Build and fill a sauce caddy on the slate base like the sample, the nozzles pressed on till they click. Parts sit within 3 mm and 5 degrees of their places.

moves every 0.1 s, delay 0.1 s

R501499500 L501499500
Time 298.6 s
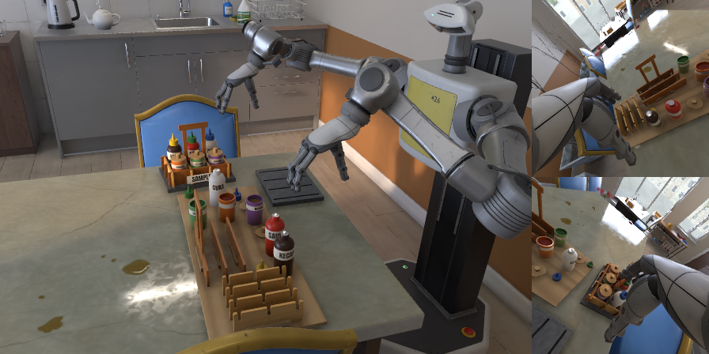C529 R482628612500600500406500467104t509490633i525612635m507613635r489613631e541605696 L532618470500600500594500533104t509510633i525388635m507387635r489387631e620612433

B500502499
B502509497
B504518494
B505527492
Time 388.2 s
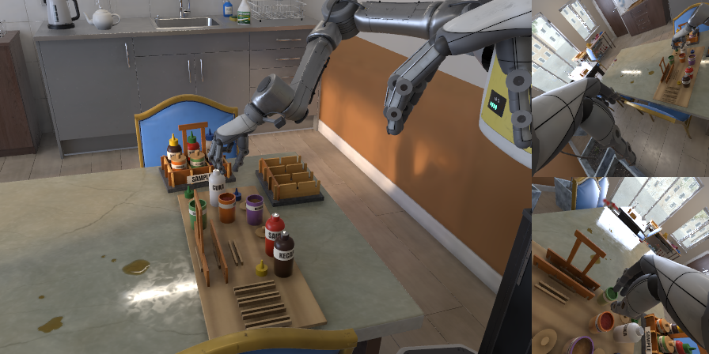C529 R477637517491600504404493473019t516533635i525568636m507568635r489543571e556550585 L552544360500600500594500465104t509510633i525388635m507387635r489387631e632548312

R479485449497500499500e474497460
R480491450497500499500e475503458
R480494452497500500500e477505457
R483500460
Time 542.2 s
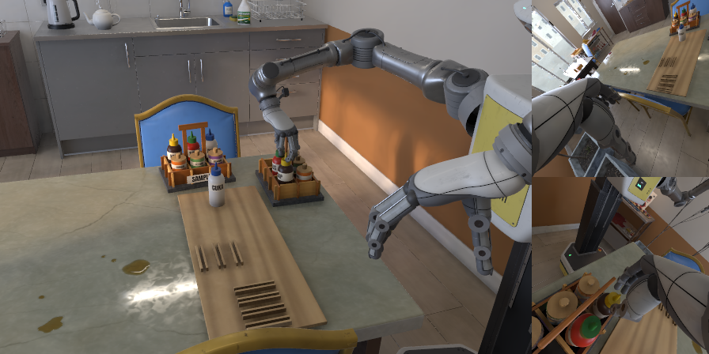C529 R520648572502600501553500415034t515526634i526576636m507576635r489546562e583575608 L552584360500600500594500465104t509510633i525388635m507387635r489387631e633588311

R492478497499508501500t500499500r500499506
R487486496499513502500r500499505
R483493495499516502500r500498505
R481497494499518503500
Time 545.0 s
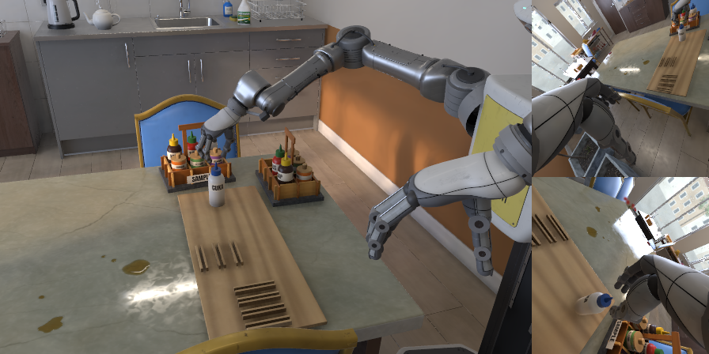C529 R467646557487597521414500449035t514525634i525575636m507576635r489543571e571574599 L552584360500600500594500465104t509510633i525388635m507387635r489387631e633588311

hold
Rt500501500m500499500
R501506500
R501516501
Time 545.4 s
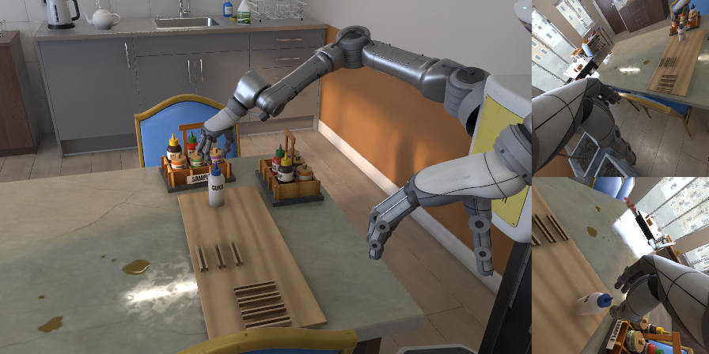C529 R467647557488597521414500449034t514526634i525575636m507575635r489543571e571575599 L552584360500600500594500465104t509510633i525388635m507387635r489387631e633588311

R501522501501501500500
R501521501
R501516500
R501512500
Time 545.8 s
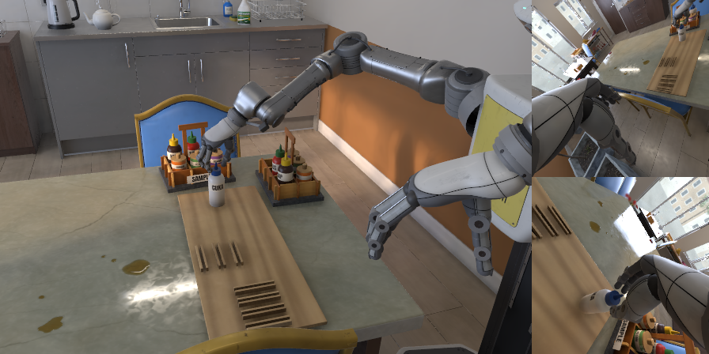C529 R467656557488597522414501450033t514526634i525575636m507575635r489543571e570580599 L552584360500600500594500465104t509510633i525388635m507387635r489387631e633588311

R501506500
R501502501
hold
hold
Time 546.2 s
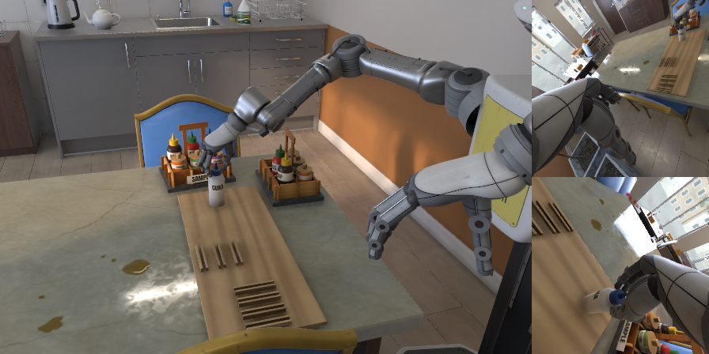C529 R467658557488597522414501450033t514526634i525575636m507575635r489543571e569581599 L552584360500600500594500465104t509510633i525388635m507387635r489387631e633588311

Rt500501500i500498500
Rt501505500i500494500m500496500
Rt501506500i500493500m500495500
Rt501505500i500493500m500495500
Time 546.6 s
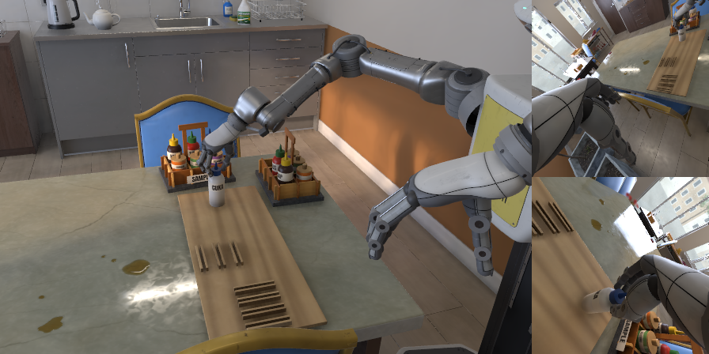C529 R467658557488597522414501450026t515530635i526571636m507571635r489543571e569581599 L552584360500600500594500465104t509510633i525388635m507387635r489387631e633588311

Rt500500499i500499499m500495500
Rt500505498i500495498m500498499
Rt501514497i499492498m500496498r500501498
Rt502520495i498490498m500494497r500500497
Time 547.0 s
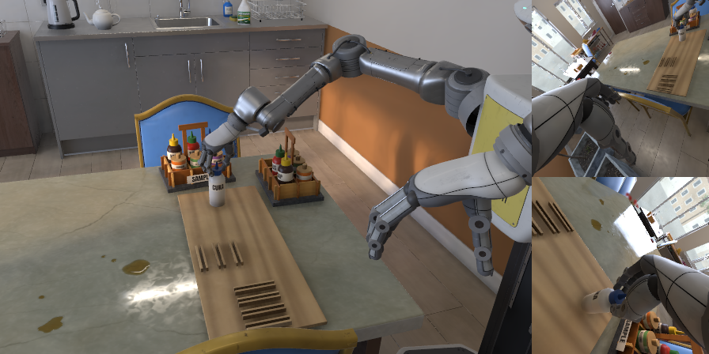C529 R467658557488597522414501450023t515530634i526569636m507570635r489544570e569581599 L552584360500600500594500465104t509510633i525388635m507387635r489387631e633588311

Rt501516496i498492498m500495498r500500497
R501495500t501515496i498491497r500500497
R501488500t501514496r500500497
R503481503500503500500t501515496i499490497m500494498r500500497e501489500
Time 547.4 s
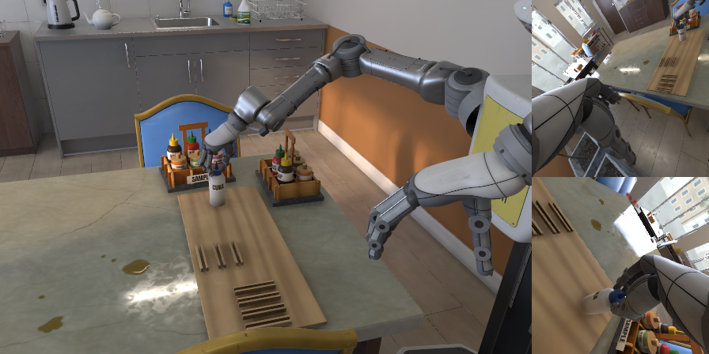C529 R467655558488597522413501450023t515531634i526570636m507570635r489544566e570580599 L552584360500600500594500465104t509510633i525388635m507387635r489387631e633588311

R507479507500507500500t501517495i499489497m500493497r500500497e505488503
R511480512500511500500t502519494i498488497r500501497
R514485516500515500500t502520494m499492497r500501497
R515487519500517500500t502520494i498487496
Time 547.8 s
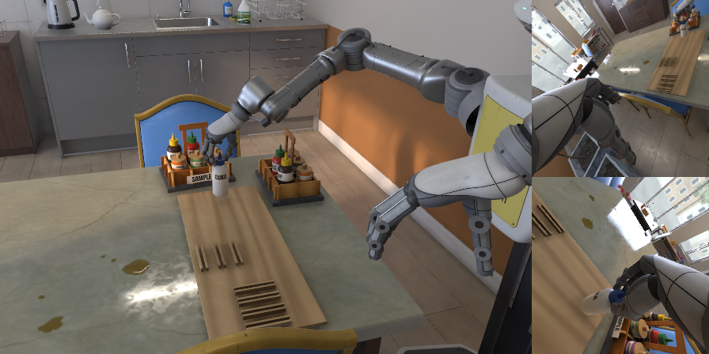C529 R471649562491597523407500463022t515532634i526570636m507569635r489544563e574576602 L552584360500600500594500465104t509510633i525388635m507387635r489387631e633588311

R516489522500519500500t502519494r500501498
R517490523500519500500t502519494
R517491523500519500500t502520494r500501499
R516490524501520500500t501520494r500501499
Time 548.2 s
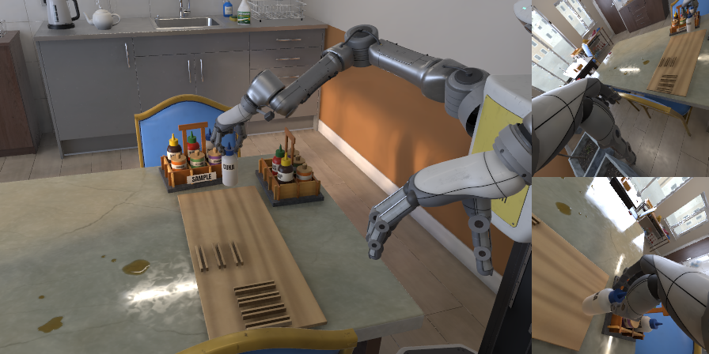C529 R479645572498597524400500493022t515531634i527570636m506569635r489546561e580574605 L552584360500600500594500465104t509510633i525388635m507387635r489387631e633588311

R515490524501520499500t501520494
R515490524500519499500t501520494
R516490523500519500500t501520494
R517490524501520500500t501520494e507492503
